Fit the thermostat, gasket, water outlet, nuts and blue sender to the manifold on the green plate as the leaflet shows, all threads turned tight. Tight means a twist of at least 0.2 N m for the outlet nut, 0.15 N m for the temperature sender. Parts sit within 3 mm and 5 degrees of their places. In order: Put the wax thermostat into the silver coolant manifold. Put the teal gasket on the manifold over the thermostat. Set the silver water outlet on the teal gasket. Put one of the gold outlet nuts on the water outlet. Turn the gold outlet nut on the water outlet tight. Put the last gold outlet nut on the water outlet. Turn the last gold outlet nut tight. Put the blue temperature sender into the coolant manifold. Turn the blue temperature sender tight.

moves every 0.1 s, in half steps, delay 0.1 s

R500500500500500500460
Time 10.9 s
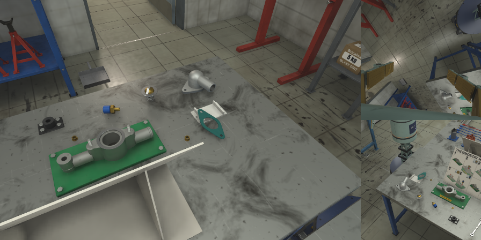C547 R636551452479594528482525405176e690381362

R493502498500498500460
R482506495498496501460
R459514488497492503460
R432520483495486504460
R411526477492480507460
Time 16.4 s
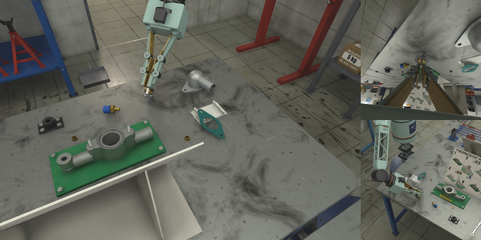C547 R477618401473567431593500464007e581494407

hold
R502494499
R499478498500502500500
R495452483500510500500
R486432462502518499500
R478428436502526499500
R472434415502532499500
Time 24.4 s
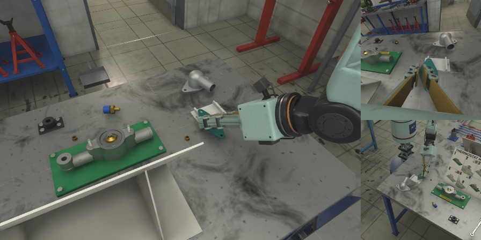C547 R521626365442563551578527556010e573453322

R501474504501488496500
R503478510504474493500
R505486517508458491500
R508492520507450489500
R509498522507446489500
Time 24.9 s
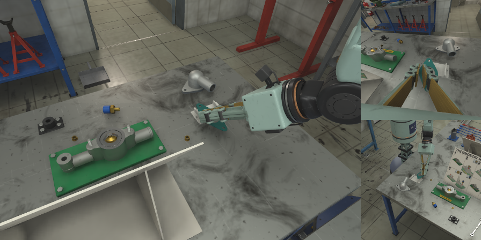C547 R522620367436565541567520572010e578447334

R509500522507444488500
R511500522507442488500
R509502522507442488500
R511504522507442488500
R511508522507444488500
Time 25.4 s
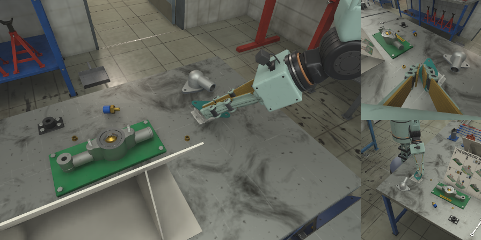C547 R523620372430570516528506596010e586443361

R511510522505446488500
R510510518503452489500
R509512514501464491500
R504516507503476495500
R501520502501488498500
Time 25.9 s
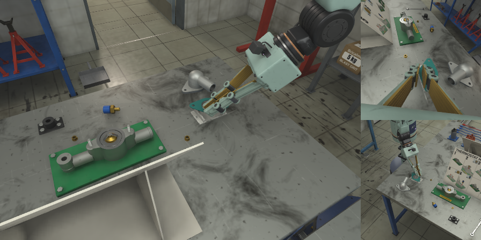C547 R526623377435576494490500600010e593442377

R500520500
R502512499498498499500
hold
hold
hold
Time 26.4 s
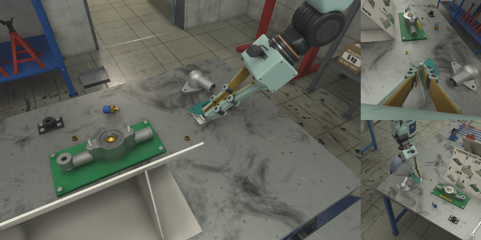C547 R526626377436576491486500599010e592444379

R500502500500500500510
hold
hold
hold
hold
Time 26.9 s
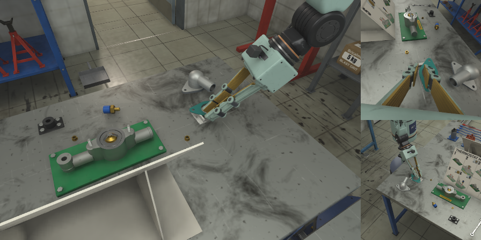C547 R526626377436576491486500599020e592444379

hold
R500498500501502502500
R501494502501504502500
R504488501501506504540
R507480504500512508540
R509476510500520513540
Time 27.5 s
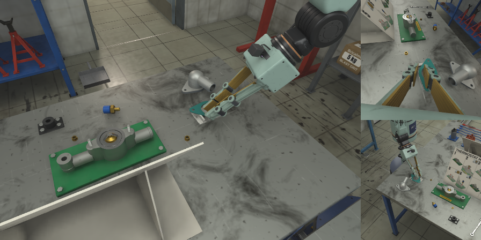C547 R527624377433574494491500600028e592443378

R505482524500522515540
R503492530500522515539
R501498531502518512500
R500500521500512508500
R499498511
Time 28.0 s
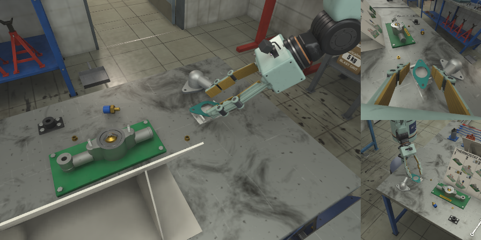C547 R527621383426567505507500600080e590446379

hold
hold
R496508499
R492516500
R490522501
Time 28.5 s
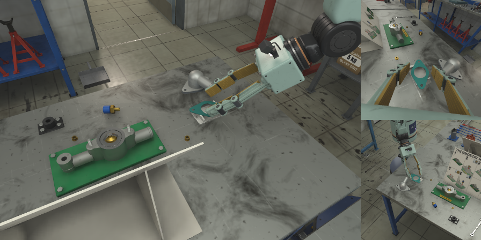C547 R527623384426567506508500600080e589448379

R492518500
R496512499
hold
hold
R500500500500500500486
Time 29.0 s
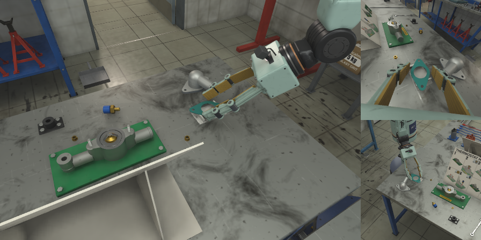C547 R525625384426567506508500600080e588451379

hold
hold
hold
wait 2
R500488500
R498474499
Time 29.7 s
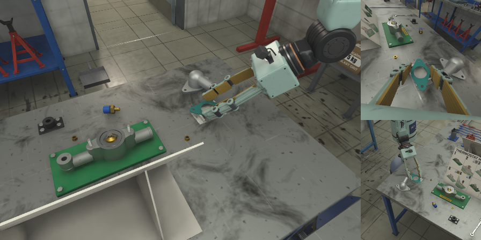C547 R525625384426567506508500600069e588450379

R487456491500498500500
R469446480502494499500
R444442469502490499500
R427444460500488500500
R414452453500488500500
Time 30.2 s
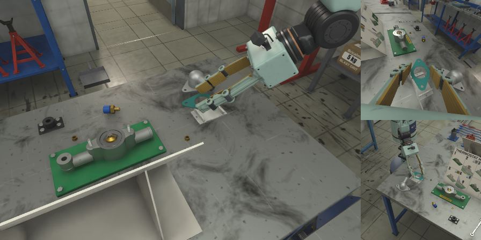C547 R515612378425566502502499600069e593438370

R411460450500486500500
R408464447500486500500
R409470450500486500500
R406474447499486502500
R406476447499486502500
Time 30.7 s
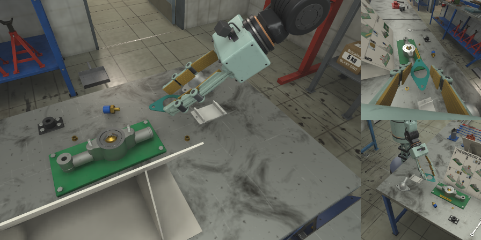C547 R492603364426567493490499599069e592435358

R406482447499486502500
R406486447501484502500
R404496446501486502500
R406504447499488502500
R418516452499488502500
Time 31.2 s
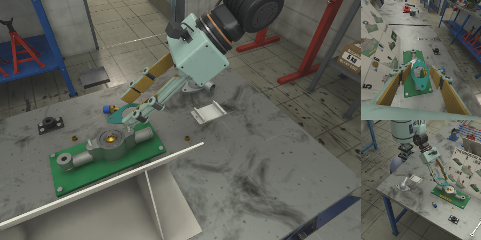C547 R468600350428568484478499598069e585440350

R434528464499490502500
R462532478
R484530490499498504500
R498518499
R501508502
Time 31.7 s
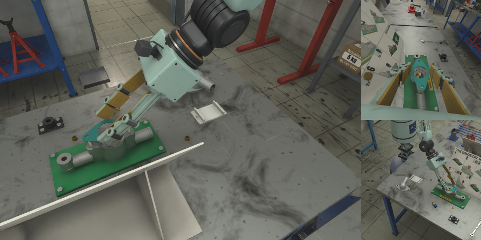C547 R458607345428567481473499596069e579449349

hold
hold
R502506499
R502510499499498498500
R500510500
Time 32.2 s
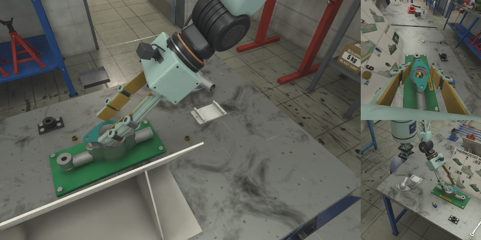C547 R459608345428567480473499596069e578450349

R499510502
R500516500
R500520500
R500520500
R500516500
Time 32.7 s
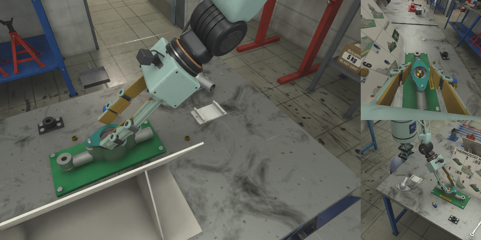C547 R458612345429567480472500596069e576453350

R500510500
hold
hold
R500500500500500500511
hold
hold
